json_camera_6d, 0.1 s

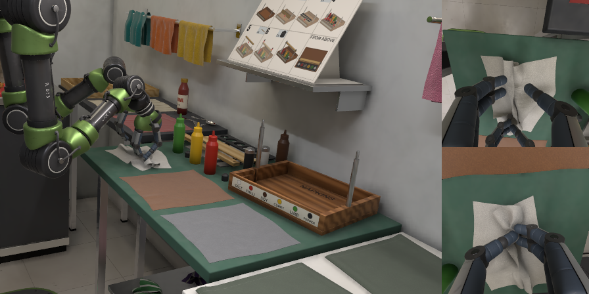R -244 28 1583, -11 95 28, -85 6 -53, 0, tips 0 -5 142, 12 7 144, -12 7 144. L -310 -41 1680, -11 95 28, 85 -6 52, 28, tips 0 23 145, 12 -22 146, -12 -22 146. Base. Camera 532, 10 -95 -28
{"right": {"position": [-0.244, 0.028, 1.583], "rotation": [0.524, 0.292, -0.800, -0.845, 0.061, -0.531], "gripper": 0.000, "thumb": [0.000, -0.005, 0.142], "index": [0.012, 0.007, 0.144], "middle": [-0.012, 0.007, 0.144]}, "left": {"position": [-0.310, -0.041, 1.680], "rotation": [-0.515, -0.296, 0.804, 0.850, -0.057, 0.524], "gripper": 0.028, "thumb": [0.000, 0.023, 0.145], "index": [0.012, -0.022, 0.146], "middle": [-0.012, -0.022, 0.146]}, "base": [0.000, 0.000, 0.000]}

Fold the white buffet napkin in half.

{"right": {"position": [-0.246, 0.039, 1.586], "rotation": [0.520, 0.293, -0.802, -0.847, 0.060, -0.528], "gripper": 0.000, "thumb": [0.000, 0.010, 0.133], "index": [0.012, -0.005, 0.138], "middle": [-0.012, -0.005, 0.138]}, "left": {"position": [-0.310, -0.037, 1.682], "rotation": [-0.515, -0.295, 0.804, 0.850, -0.057, 0.524], "gripper": 0.033, "thumb": [0.000, 0.026, 0.145], "index": [0.012, -0.024, 0.146], "middle": [-0.012, -0.025, 0.146]}, "base": [0.000, 0.000, 0.000]}
